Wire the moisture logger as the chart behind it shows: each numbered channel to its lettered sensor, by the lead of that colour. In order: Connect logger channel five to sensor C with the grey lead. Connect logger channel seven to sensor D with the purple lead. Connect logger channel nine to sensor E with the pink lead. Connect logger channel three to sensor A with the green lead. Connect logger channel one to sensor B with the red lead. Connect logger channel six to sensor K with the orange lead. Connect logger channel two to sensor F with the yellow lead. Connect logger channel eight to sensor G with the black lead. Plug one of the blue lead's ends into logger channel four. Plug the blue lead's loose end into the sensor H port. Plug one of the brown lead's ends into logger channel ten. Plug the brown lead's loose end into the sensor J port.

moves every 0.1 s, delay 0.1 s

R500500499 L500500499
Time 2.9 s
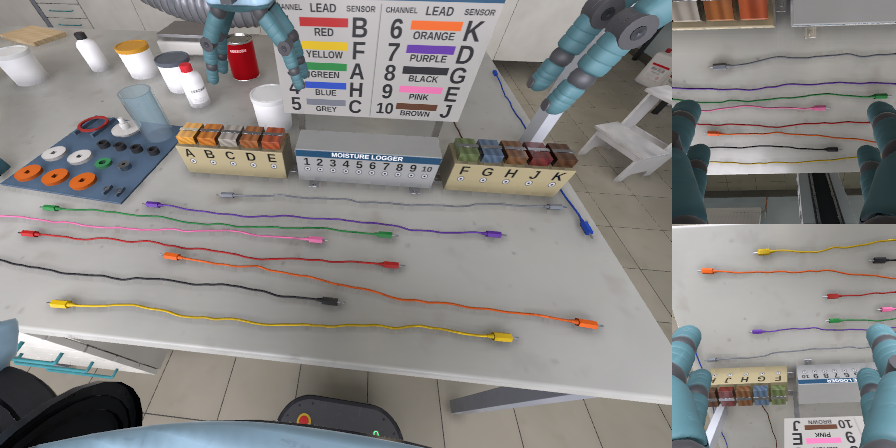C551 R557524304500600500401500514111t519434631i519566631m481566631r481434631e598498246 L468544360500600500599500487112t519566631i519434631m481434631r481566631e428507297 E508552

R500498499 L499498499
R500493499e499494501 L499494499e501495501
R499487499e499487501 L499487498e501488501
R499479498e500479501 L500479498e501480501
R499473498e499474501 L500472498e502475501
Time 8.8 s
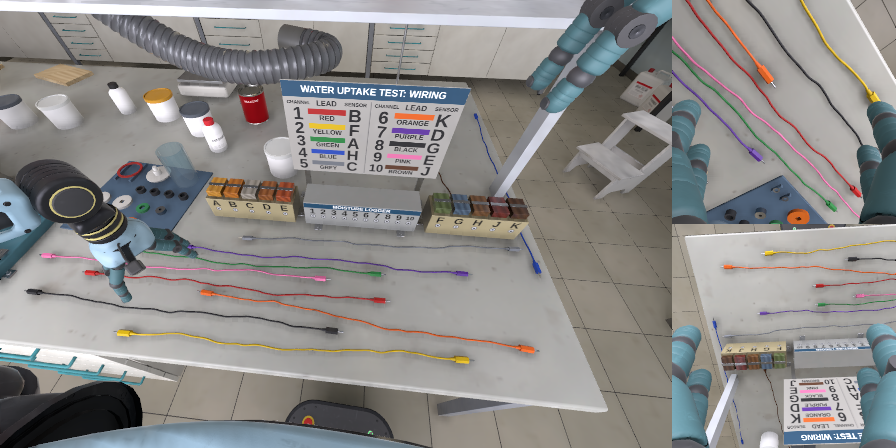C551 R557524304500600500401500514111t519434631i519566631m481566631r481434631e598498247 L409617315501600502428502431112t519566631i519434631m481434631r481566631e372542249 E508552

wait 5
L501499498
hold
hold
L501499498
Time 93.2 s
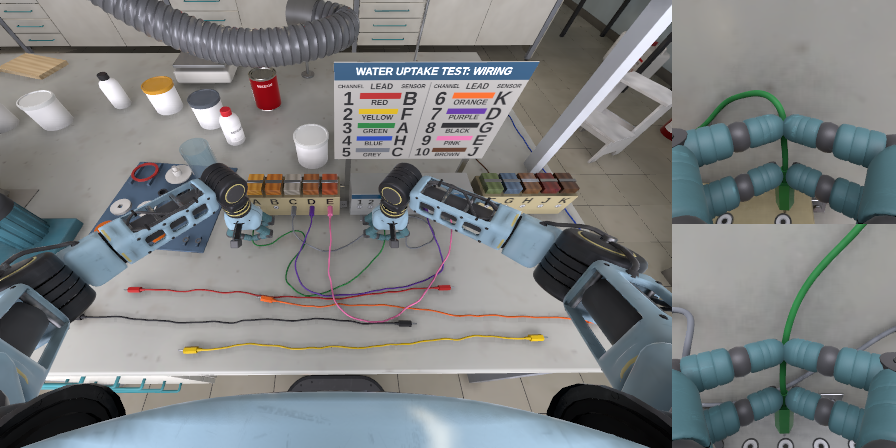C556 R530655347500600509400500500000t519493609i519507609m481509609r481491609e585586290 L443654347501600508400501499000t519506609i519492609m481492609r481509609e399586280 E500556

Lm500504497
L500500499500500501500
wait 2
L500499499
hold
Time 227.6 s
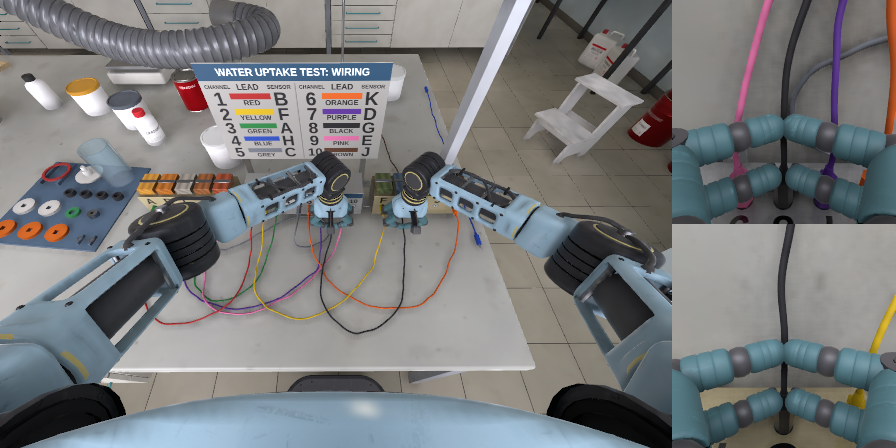C555 R543655357500600509400500498000t519494608i519507608m481508607r481491608e587583293 L494655357500600509400500499000t519506610i519493609m481491608r481509608e441582301 E500556

Rt500496500i500503500m500502500r500498500 L499499499t500505499i500496499m500497500r500503500
Rt500492501i500508501m500506502r500494502 Lt500508500i500493500m500494501r500506501
Rt500492501i500509501m500507501r500494501 Lt500508500i500492500m500494501r500506501
Rt500494501m500507502r500494502 Lm500495501r500506501
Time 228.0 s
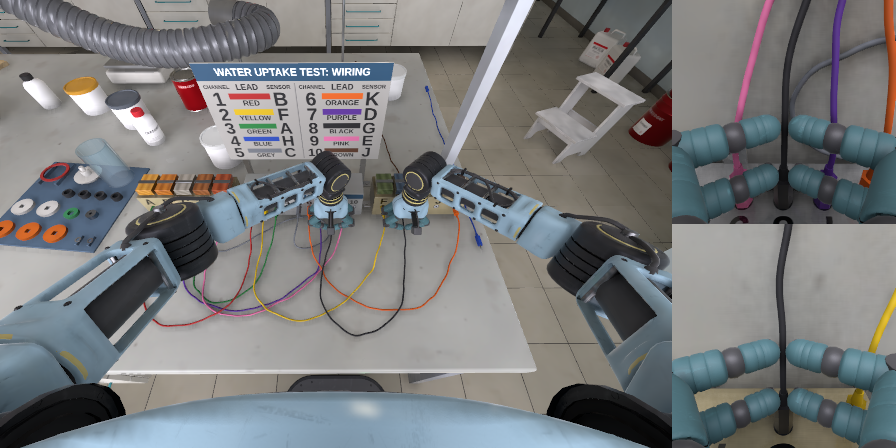C556 R543655355500600508400500499006t519488609i519511608m481511608r481489608e588582291 L494654355500600508400500499007t519512609i519489609m481488609r481512608e440582299 E500556

Rt500498500i500503500m500504501r500495501 Li500497500m500496501
Rm500501500 Lr500504502
R499498498r500499500 Lm500497501
R499491496r500501500 L499497498r500503502
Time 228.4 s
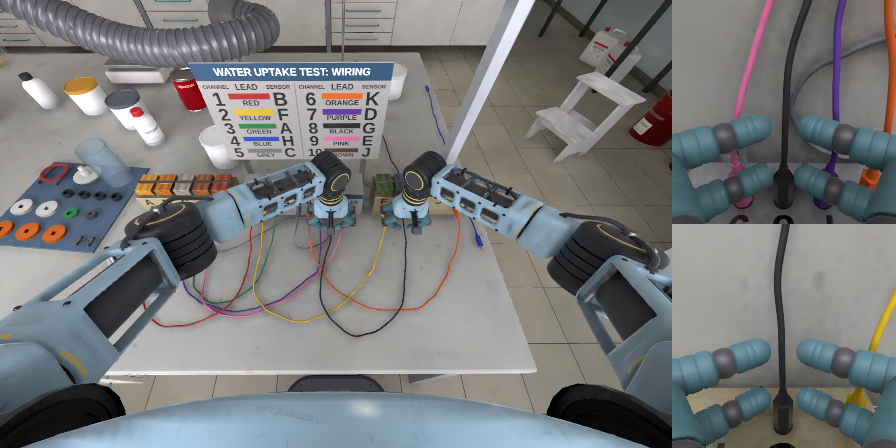C556 R543655355500600508400500498014t519485609i519515609m481516609r481483609e588582291 L494654355500600508400500499014t519515609i519485609m481485609r481515608e440582299 E500556

R499483492499500500500 L499494497499500500500r500503502
R500475482r500502500 L499491497
R501470473498502500500t500494500i500506500m500506500r500495500 L499489495498500500500m500501500r500500501
R504472470498508500500t500493500i500507500m500507500r500493500 L499487492r500498500
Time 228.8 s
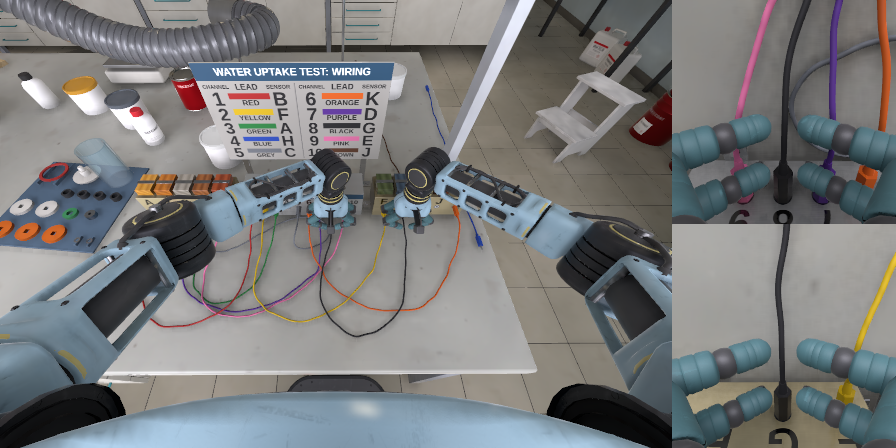C556 R543650352500600507400500498014t519485609i519515609m481516609r481484609e590581289 L494653354500600507400500499014t519515609i519485609m481483609r481517610e440582299 E500556

R508478472498515500500 L499486489498500500500r500498499
R511487480498520500500e514494492 L499486487m500501500
R512494486497522500500 L498485485498500500500
R513498491497523500500t500499500i500501500 L496485482498499500500
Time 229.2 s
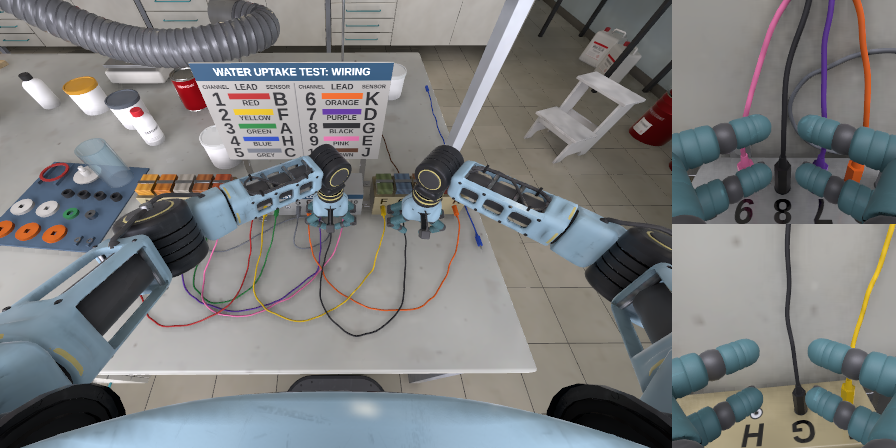C556 R546643344500600506401500514027t519478609i519522609m481522609r481478609e597579286 L494648351500600505400500499014t519515609i519485609m481484609r481516609e437581299 E500556

R513500493498524500500 L493484480497499500500e483496501
R513500494498524501500 L490485479498498500500
R513500494498524501500 L486486479498497500500t500506500i500494500m500494500r500506500
R513500494498524501500 L482489481498497500500t500507500i500493500m500493500r500507500
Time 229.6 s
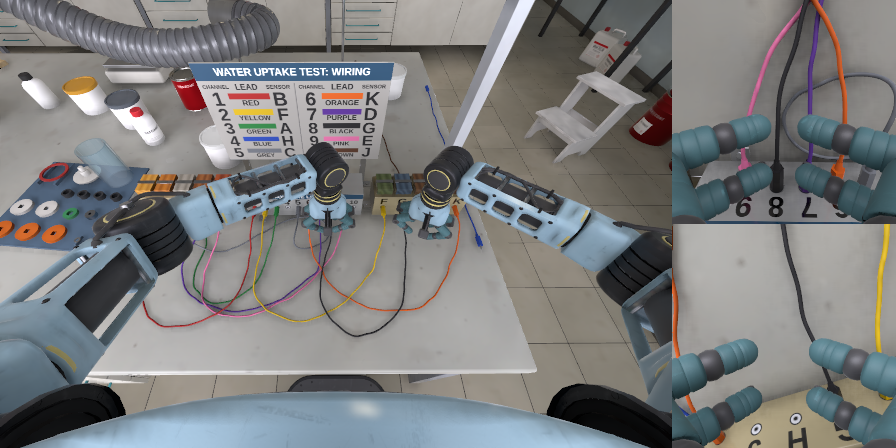C556 R551643342501600502409500542029t519477609i519522609m481523609r481477609e600579283 L492643345500600503400500497016t519516609i519484609m481484609r481516609e429580299 E500556

R513500495499524501500 L479491482497496500500
R514500496499524501500 L477493484497495500500
R514500496499523501500 L475494484497495500500
R514501495499523500500 L475495485498495500500
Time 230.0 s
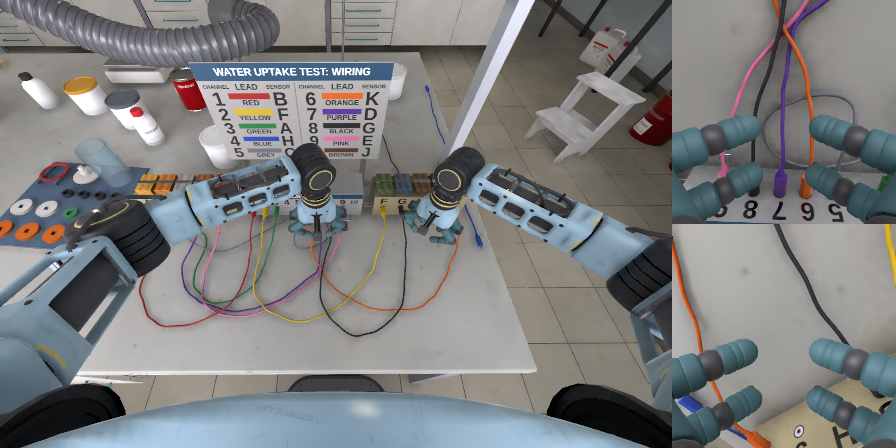C556 R555643341500600501422500562029t519477609i519522609m481523609r481477609e602579281 L486641340500600501400500493028t519522609i519478609m481478609r481522609e423580298 E500556

R514501495499523500500 L474495485499495500500
R514500496500524500500 L474495485499495500500
R514500496500524500500 L474495485500494500500
R515500496500524500500 L474495485500494500500
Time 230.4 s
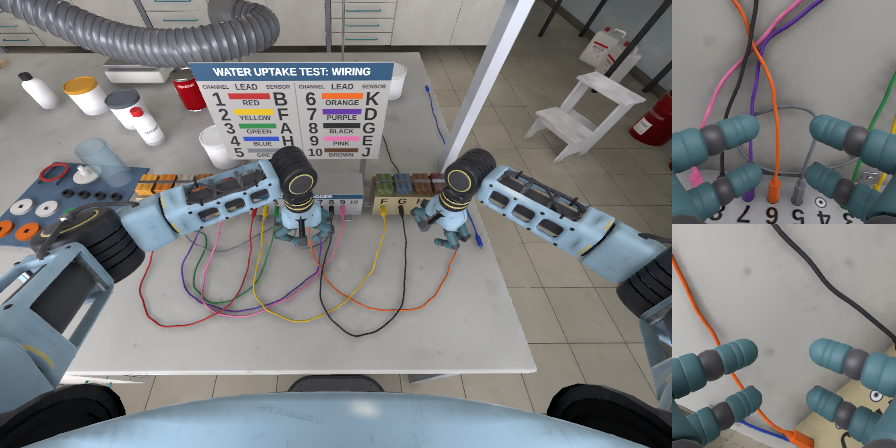C556 R559644340500600500441500580029t519477609i519522609m481523609r481477609e604579279 L478639335500600500401500488028t519522609i519478609m481478609r481522609e414580295 E500556

R515501496500524500500 L474495485500495500500
R515501496500523500500 L474495486499495500500
R516501496500523500500 L474496486499495500500
R516500497500523499500 L475496486499494500500
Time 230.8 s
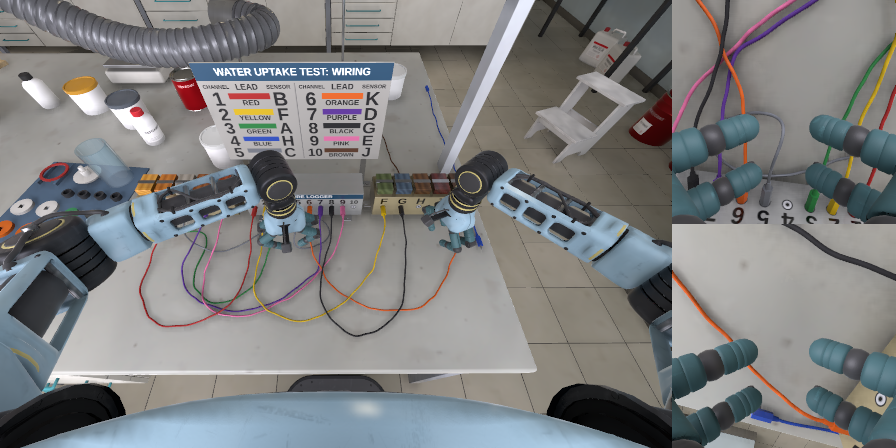C556 R564644339500600500464500593029t519477609i519522609m481523609r481477609e607579276 L470638331500600500402500482028t519522609i519478609m481478609r481522609e406580291 E500556

R516500497501524499500 L475496485500494500500
R516501497501524499500e506496494 L474495485500495500500
R516501497501524500500 L474495485500495500500
R517500497500524500500 L474495485499495501500
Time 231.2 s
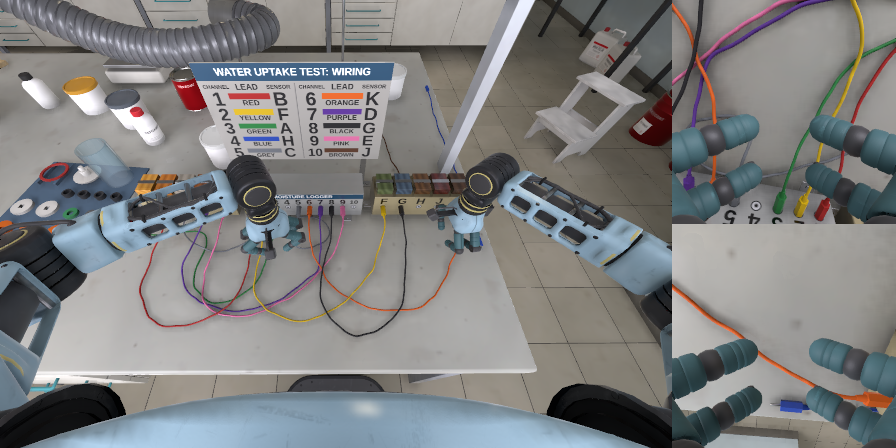C556 R570645338500600500489500599029t519477609i519522609m481523609r481477609e609578274 L462636327501600501403501476028t519522609i519478609m481478609r481522609e398579286 E500556

R518500497500524500500 L474496486499495501500
R518500497500523500500 L475496486499495500500
R518501497500523500500 L475496486500495500500
R518501496500524500500 L475495485500494500500
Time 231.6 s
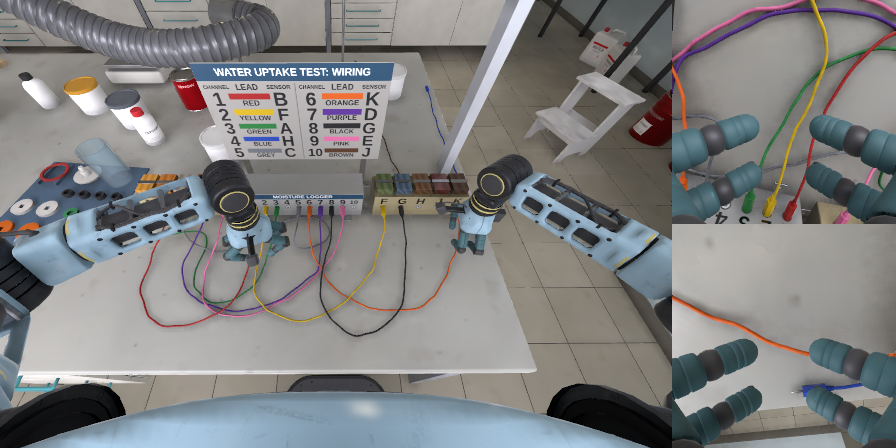C556 R575645338500600500516500599029t519477609i519522609m481523609r481477609e611577271 L454635323500600500404500470028t519522609i519478609m481478609r481522609e391577280 E500556

R518501496500524500500 L474495485500494500500
R519500496500524500500 L474495486500494500500
R519501496500523500500 L474495486499495500500
R519500497500523500500 L474496485499495501500
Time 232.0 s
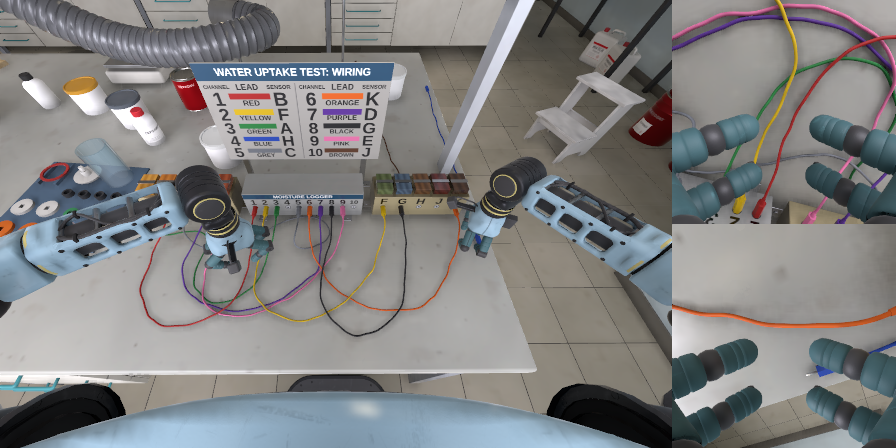C556 R581646337500600500541500591029t519477609i519522609m481523609r481477609e613576269 L446634318501600501407501464028t519522609i519478609m481478609r481522609e385574273 E500556

R519500497501524500500 L474495485499495501500
R520501496501524500500 L474495486500495500500
R519501496500524500500 L475495486500495500500
R520500496500524499500 L475496485500495500500
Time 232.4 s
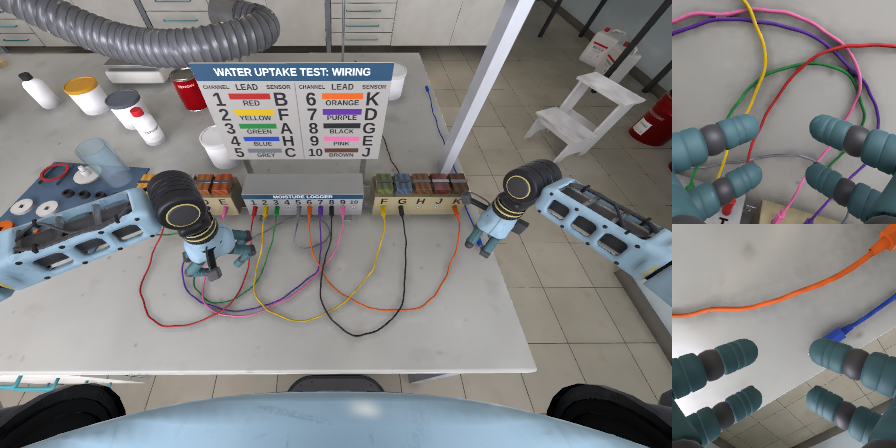C556 R588646336500600500564500577029t519477609i519522609m481523609r481477609e615575266 L438632314500600500409500459028t519522609i519478609m481478609r481522609e379569266 E500556

R520501495500523499500 L475496485500494500500
R520501495500523500500 L475495486500494500500
R521500495500523500500 L474495486499494500500
R521500495500524500500 L475495486499495500500
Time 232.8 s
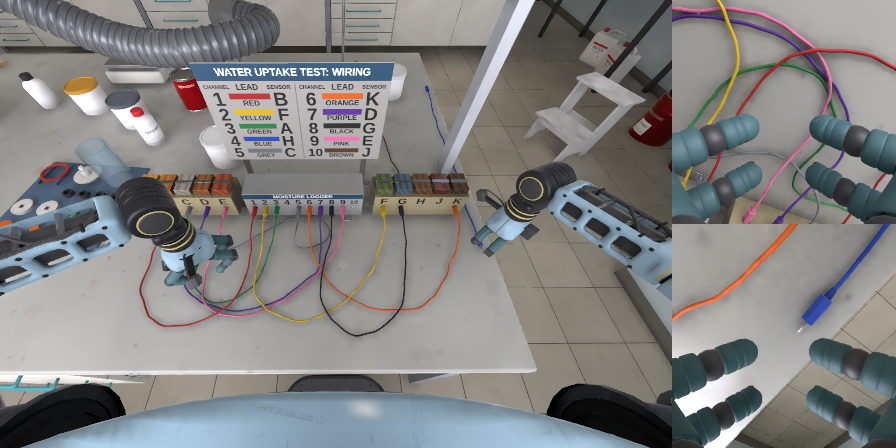C556 R594646335500600500581500558029t519477609i519522609m481523609r481477609e616574264 L430631310500600501411501453028t519522609i519478609m481478609r481522609e375564259 E500556

R521501495500524500500 L474495486500495500500
R521501495501524500500 L476496486500495500500
R521500495501524500500 L477496486500495501500
R521501494500524499500 L479496487499496501500
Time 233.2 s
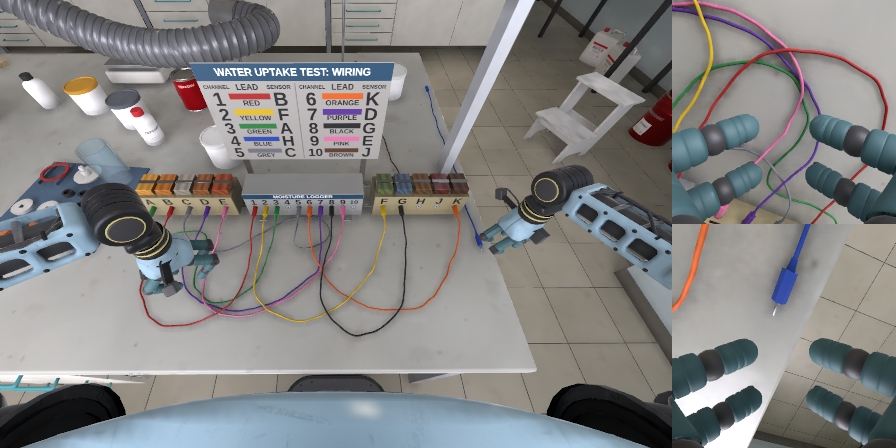C556 R602647334500600500595500531029t519477609i519522609m481523609r481477609e618573261 L421629305500600500415501448028t519522609i519478609m481478609r481522609e371556249 E500556

R522501494500523499500e504494495 L481496489499496500500
R526502492500521500500e505492494 L484497491500497500500
R530504490500519500500 L486498493500497500500
R531505489500513500500 L489498493
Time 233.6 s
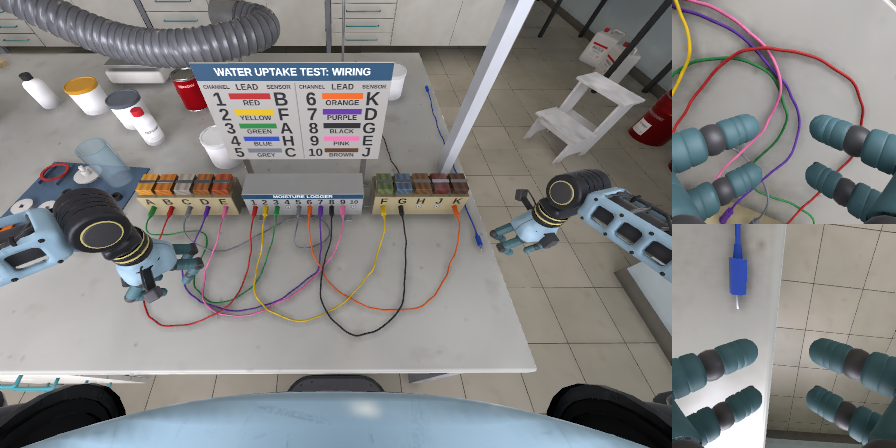C556 R608647333500600500600500510029t519477609i519522609m481523609r481477609e619571260 L416628302500600500416500445028t519522609i519478609m481478609r481522609e371552245 E500556

R528505489 L491498494500498500500
R519504492
hold
hold
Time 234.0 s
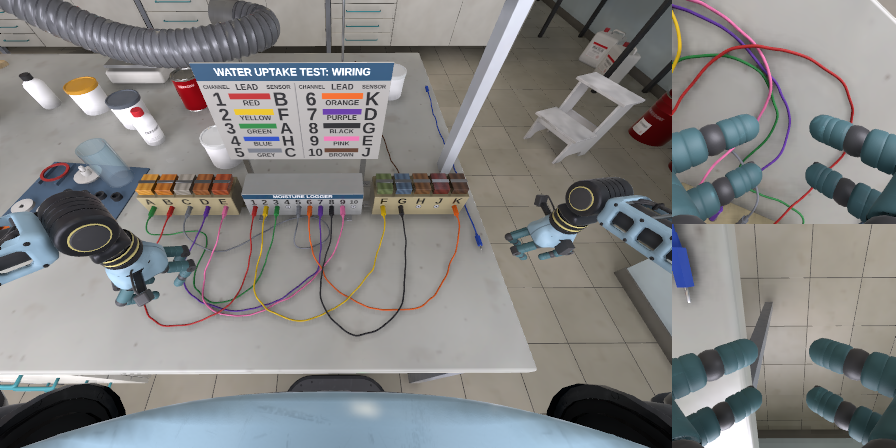C556 R617649330500600500600500501029t519477609i519523609m481523609r481477609e620569258 L413628301500600500418500443028t519522609i519478609m481478609r481522609e370549242 E500556

hold
R500499499
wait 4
L500500499
hold
hold
B502504500
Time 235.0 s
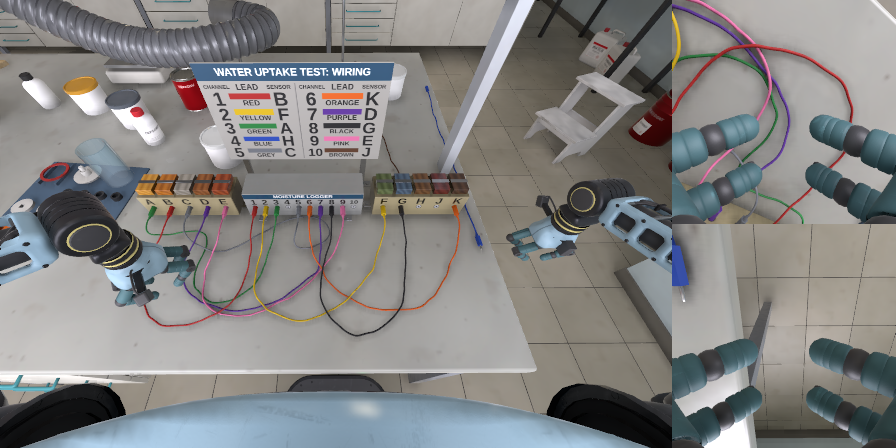C556 R617649330500600500600500501029t519477609i519522609m481523609r481477609e620569257 L414628301500600500418500443028t519522609i519478609m481478609r481522609e370549242 E500556

B506515500
B512530500
B516541500
L492503501 B517543500
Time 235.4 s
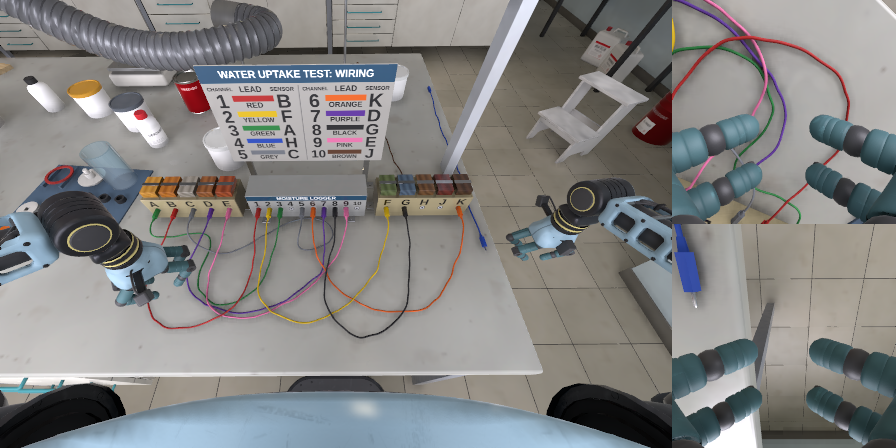C555 R616650330499600500600501501029t519477609i519523609m481523609r481477609e617569259 L412627302499600500418500443028t519522609i519478609m481478609r481522609e367549243 E500556

B514537500
B509523500
hold
hold
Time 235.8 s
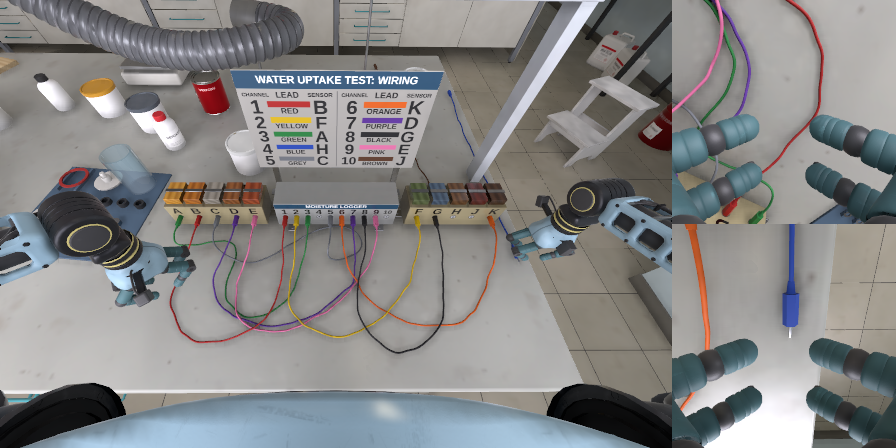C556 R619648329501600499600499501029t519477609i519523609m481523609r481477609e624569256 L415629300501600500418501443028t519522609i519478609m481478609r481522609e374549240 E500556

hold
hold
hold
hold
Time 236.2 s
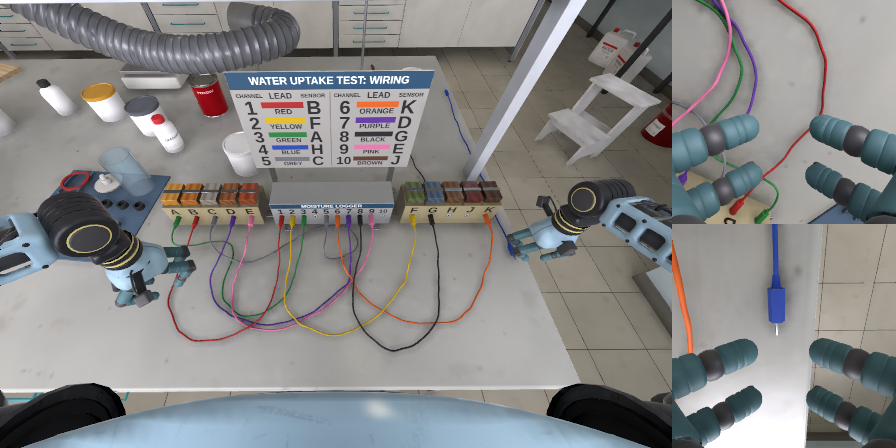C555 R616649330500600500600500501029t519477609i519523609m481523609r481477609e619569258 L413628301500600500418500443028t519522609i519478609m481478609r481522609e369549243 E500556

hold
hold
hold
hold
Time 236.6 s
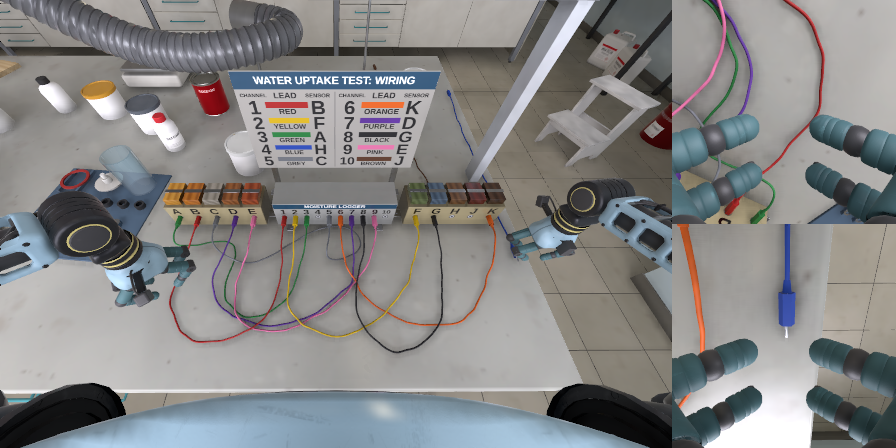C556 R617649330500600500600500501029t519477609i519523609m481523609r481477609e621569257 L414628301500600500418500443028t519522609i519478609m481478609r481522609e371549242 E500556

hold
hold
hold
R499508500t500505500i500495500m500495500r500505500
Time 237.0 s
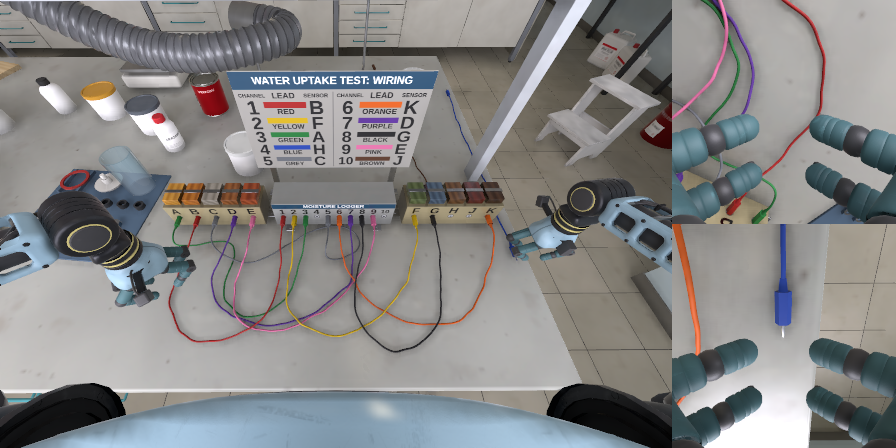C556 R617649330500600500600500501029t519477609i519523609m481523609r481477609e620569257 L414628301500600500418500443028t519522609i519478609m481478609r481522609e370549242 E500556

R499518501500501500500
R499525502t500501500i500499500m500499500r500501500
R499527502t500502499i500497498m500496498r500504498
R499526502501501500500t500501500i500499500m500499500r500501500
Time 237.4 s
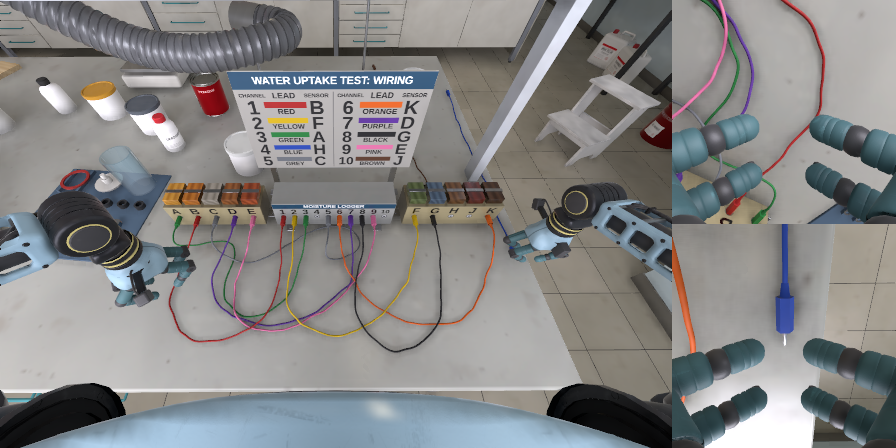C556 R617653330500600499600500501021t519481609i519519609m481519609r481481609e619572259 L414628301500600500418500443028t519522609i519478609m481478609r481522609e370549242 E500556

R499523501t500503499i500496499m500496499r500504498
R499518499t500504498i500494497m500494497r500506497
R500513499t500500501i500500501m500500501r500500501
R500508499t500499501r500499501
